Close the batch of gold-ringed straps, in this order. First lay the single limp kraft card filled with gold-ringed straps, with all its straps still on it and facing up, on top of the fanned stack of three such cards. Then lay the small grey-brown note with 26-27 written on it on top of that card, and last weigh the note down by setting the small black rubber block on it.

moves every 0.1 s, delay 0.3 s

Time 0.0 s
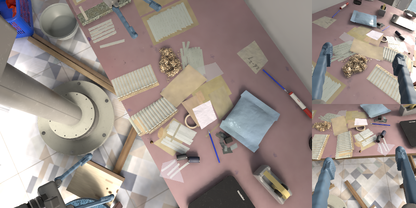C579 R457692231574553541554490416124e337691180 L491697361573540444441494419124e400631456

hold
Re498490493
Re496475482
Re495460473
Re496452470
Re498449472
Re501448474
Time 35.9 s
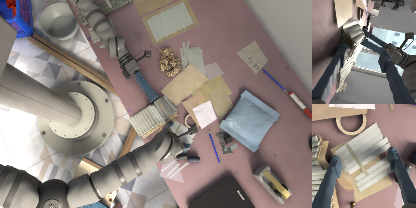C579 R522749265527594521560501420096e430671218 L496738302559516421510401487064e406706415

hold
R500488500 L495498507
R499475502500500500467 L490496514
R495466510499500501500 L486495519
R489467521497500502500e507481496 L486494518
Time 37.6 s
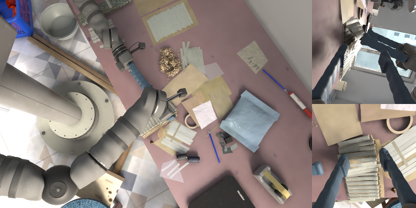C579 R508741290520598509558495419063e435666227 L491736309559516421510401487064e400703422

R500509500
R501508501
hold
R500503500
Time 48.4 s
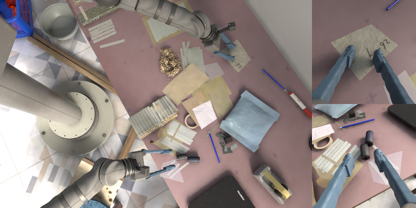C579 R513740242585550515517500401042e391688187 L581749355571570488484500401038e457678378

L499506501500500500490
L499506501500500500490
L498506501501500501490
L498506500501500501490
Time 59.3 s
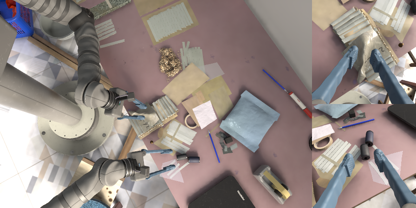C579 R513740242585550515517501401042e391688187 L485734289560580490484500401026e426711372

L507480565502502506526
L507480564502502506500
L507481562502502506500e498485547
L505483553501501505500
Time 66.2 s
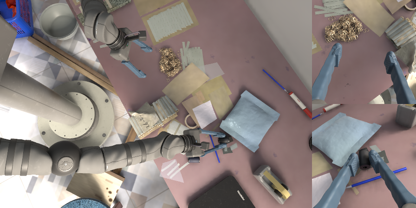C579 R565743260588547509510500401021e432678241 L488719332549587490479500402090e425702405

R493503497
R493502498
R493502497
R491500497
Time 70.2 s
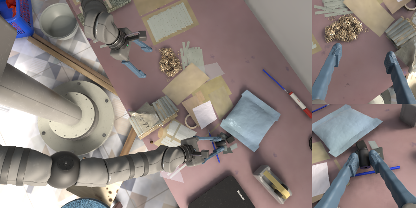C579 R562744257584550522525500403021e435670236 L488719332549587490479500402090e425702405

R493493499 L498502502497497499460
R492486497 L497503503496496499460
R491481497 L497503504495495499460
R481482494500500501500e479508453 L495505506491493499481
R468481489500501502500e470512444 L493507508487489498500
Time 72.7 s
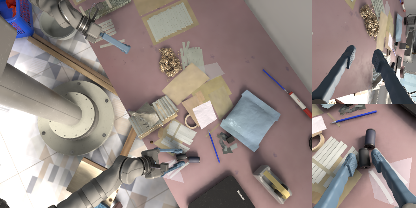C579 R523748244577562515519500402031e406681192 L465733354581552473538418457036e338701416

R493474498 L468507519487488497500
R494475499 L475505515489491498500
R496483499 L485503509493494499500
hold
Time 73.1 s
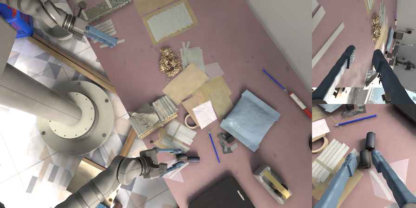C579 R521741244577562515519500402031e404678188 L451736362587544478540410481036e316691403

hold
hold
hold
Le502499506
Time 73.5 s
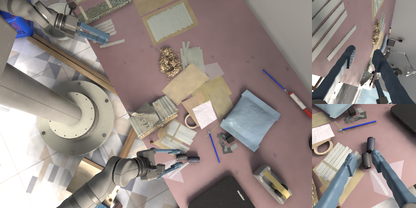C579 R520735243577562515519500402031e404675186 L446737365589541481540409491036e310687399

Le505498513
Le507497519
Le509496522
Le510496523
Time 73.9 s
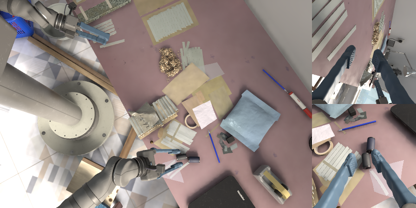C579 R520736243577562515519500402031e404675186 L446737365589541481540409491036e311687400

Le512495525
Le514495527
Le517494530
Le521493533
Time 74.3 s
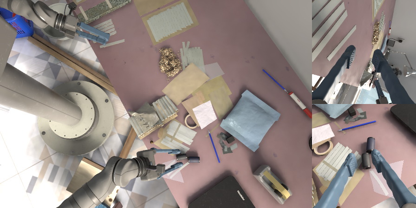C579 R520736243577562515519500402031e404675186 L446737365589541481540409491036e315686408

Le526492536
Le531491539
Le536490540
Le542489541
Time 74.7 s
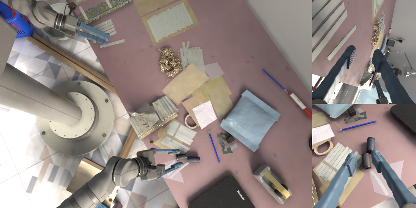C579 R520736243577562515519500402031e404675186 L446737365589541481540409491036e321683420

Le547489540
Le551489537
Le554489534
Le556489529
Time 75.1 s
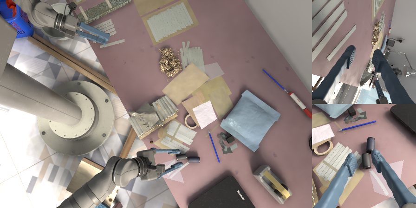C579 R520736243577562515519500402031e404675186 L446737365589541481540409491036e335680434

L500500500e557490525
L501503500e550493518
L503512501e532500507
L504520502
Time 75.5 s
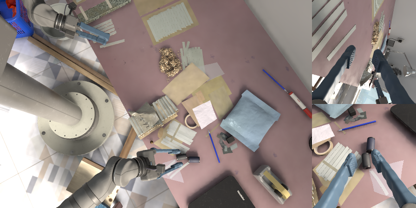C579 R520736243577562515519500402031e404675186 L446737365589541481540409491036e354676445

L504521501
L501517500
L496510497500499500500
L490505495500498500500
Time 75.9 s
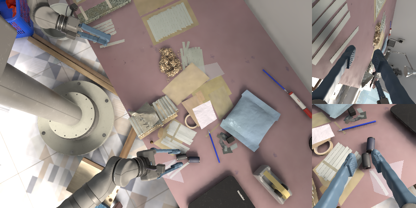C579 R520736243577562515519500402031e404675186 L447742365589541481540409491036e362677446

L485504492500497501500
L483503491500497501500
L482503491500497501500
L481503491499497501500
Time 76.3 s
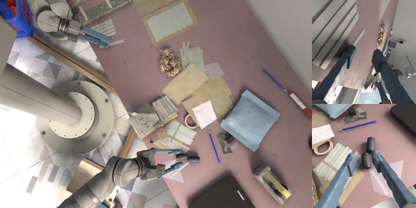C579 R520736243577562515519500402031e404675186 L446745364590540483539408492035e359680444

L481503491500496501500
L481503490500496501500
L482503490500496501500
L483501491
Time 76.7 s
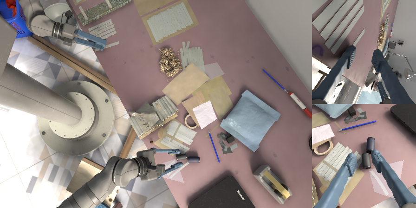C579 R520736243577562515519500402031e404675186 L440745361591540486540408494035e352683440

L485495494499498500500
L484490497499499498500
L476490498499499494500e487493499
L467495497499500490500
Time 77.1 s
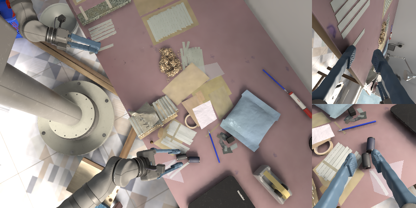C579 R520736243577562515519500402031e404675186 L434744358591541490540409495035e346685436

L465503497499500487500
L470511496498500485500
L481519498498500484500
L492523498498500484500
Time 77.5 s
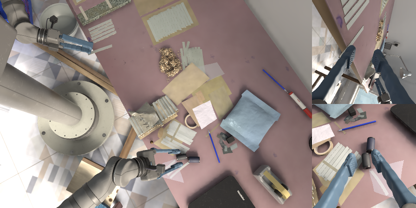C579 R520736243577562515519500402031e404675186 L425742357594533490533406497036e341684434

L504520498498501486500
L513514497499501487500
L520508497499500489500
L520504498499500491500
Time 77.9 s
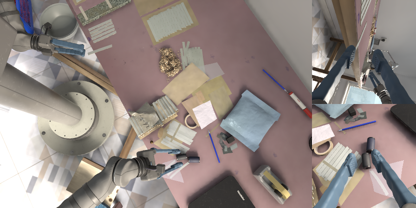C579 R520736243577562515519500402031e404675186 L419748356598514490514401499036e338691427

L514501499
hold
hold
hold
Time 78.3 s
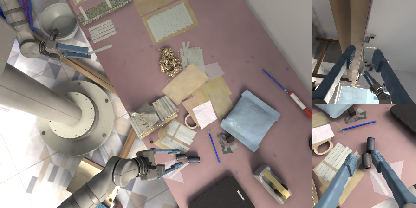C579 R520736243577562515519500402031e404675186 L425751355599500489500400500036e341697422

L501501500
L502501501500500500464
hold
hold
hold
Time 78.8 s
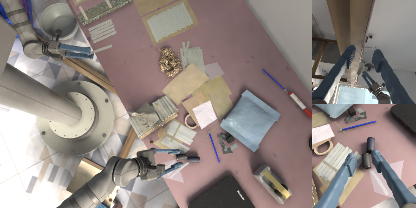C579 R520736243577562515519500402031e404675186 L426751355599500489500400500036e342697422

hold
hold
hold
hold
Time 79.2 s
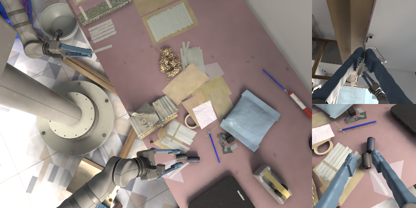C579 R520736243577562515519500402031e404675186 L427751355599500489500400500001e342697422

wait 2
L500499500
L501491500
L501483499
L503476499500500501500
L506473497500500502500
L514472494501500505500
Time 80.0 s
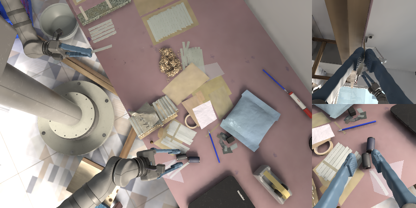C579 R520736243577562515519500402031e404675186 L427749355599500489500400500001e342696424

L522472490501500508500
L524476489501500509500
L521480490501500509500
L513488493
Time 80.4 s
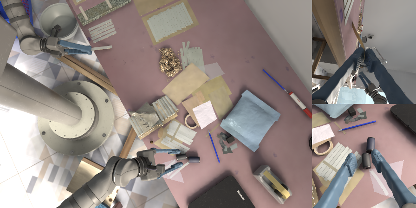C579 R520736243577562515519500402031e404675186 L431739353599506490506400499001e342692428

hold
L502499499
hold
hold
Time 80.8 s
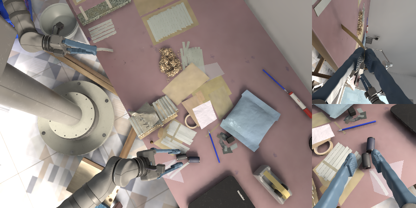C579 R520736243577562515519500402031e404675186 L437734351598514490514401498001e343692429

R501503500501500496503 L508494507500502501500
R501508500501500493503 L516489516500503502500e519485523
R501512501502500490503 L525489524500503502500
R501513501502500489500 L529494528
R501514501502500488500 L527501528500501502500
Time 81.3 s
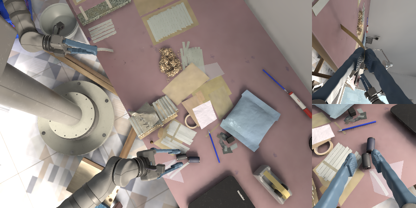C579 R520736243578560515519500402031e403678186 L439733352598514489514401498001e346690432

R502514501502500488500 L521507525501501504500
R502515501502500490500 L507513516501501506500
R502515500502501492500 L495517507502500508500
R501514501 L488520502502500509500
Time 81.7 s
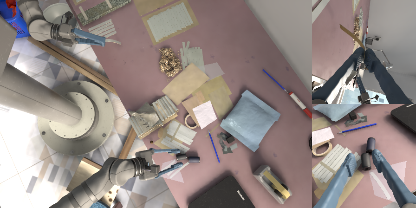C579 R521741244586549517519500402034e396688190 L448731362598517486517401498001e354683440

R501513501500500498480 L486521500502500509500
R501508500500500499500 L485521500501501510500
L484520500501501510500
L485519500502501510500
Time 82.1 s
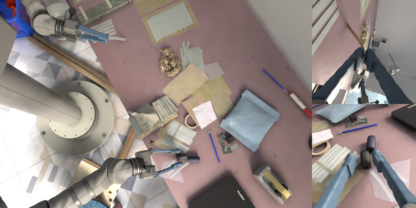C579 R521746244589541517519500402034e393695195 L447737364595526485526403496001e354681442

L487518499502501508514
L491512499501501506500
Le504499502
L499502500
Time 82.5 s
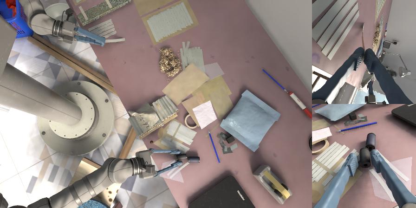C579 R522747244590541517519500402021e393696195 L441744364592537485537407494001e354680442

R500500500500500500490
hold
R500499500
R500491500
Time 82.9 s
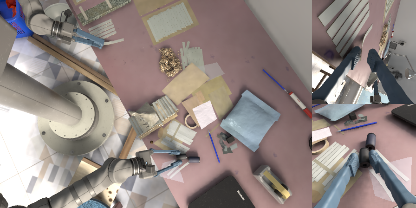C579 R522747244590541517519500402021e393696196 L440747364590541485540409493015e355680443

R500481500 L499499500
R503474501 L494499498
R509473504500501501500 L488500497
R522481509500502502500 L483500495
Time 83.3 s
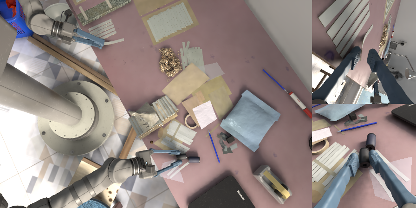C579 R522746244590541517519500402021e393695194 L440747364590541485540409493015e355680443

R535490514500503502500 L481498495
R544497517499504502500 L483489495
R547501518499504503500 L486478496
R547501518499505503500 L489471497
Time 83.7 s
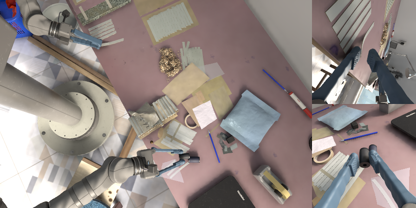C579 R526738246590542516517501401021e400690195 L435747363590541485540409493015e351680442

R547501519500505503500 L492471498
R547502519500505502500 L495480498
R546502518500504502500
R541504515499503502500
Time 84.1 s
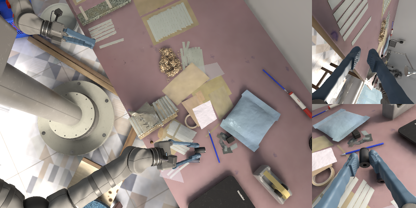C579 R543738252589545511512500401021e415687209 L430739362590541485541409493015e349675444

R536504511
R529506508
R523505505
R514503502500501500500
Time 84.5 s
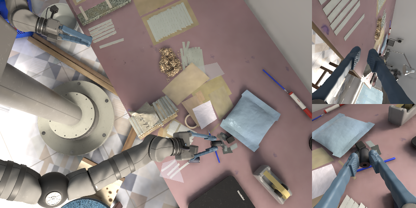C579 R559739258588547507508501400021e428681229 L430736361590541485541409493015e349674444

hold
hold
hold
hold
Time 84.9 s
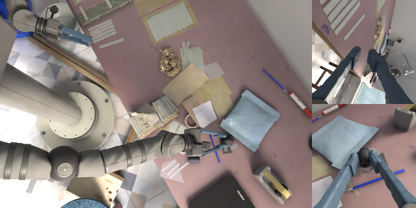C579 R566740260588547507507500400021e433676243 L430736361590541485540409493015e349674444

R499503501
R499506501
R499508500
R499507499
hold
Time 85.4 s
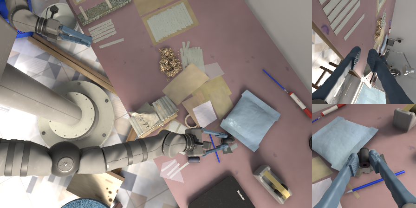C579 R566741260588547506507500400021e433676244 L430736361590541485540409493015e349674444

hold
R499501498
R497501497500499501500
R496501496500498500500
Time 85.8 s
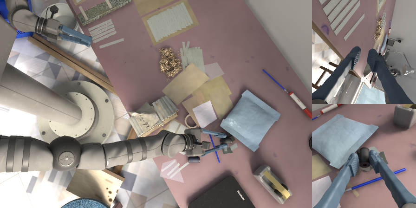C579 R566743260588547507507500400021e434676247 L430736361590541485540409493015e349674444

R495501497500497500500
R495501497
R496501497500498500500
R496502497500498500500
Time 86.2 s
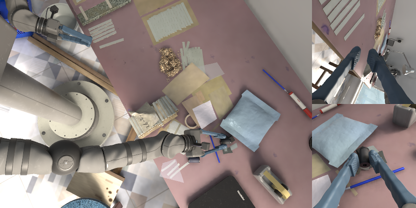C579 R565743259588547508508500400021e432677242 L430736361590541484540409493015e349674444

R496503498500498500500
R496504498500498500500
R496504498500498501500
R497504497
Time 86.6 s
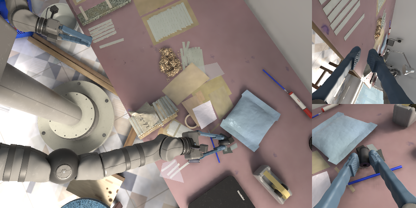C579 R564743258588547510511500401021e431678237 L430736361590541484540409493015e349674444

R497503497500498500500
R497504497
R497504498
R498503499500499500500
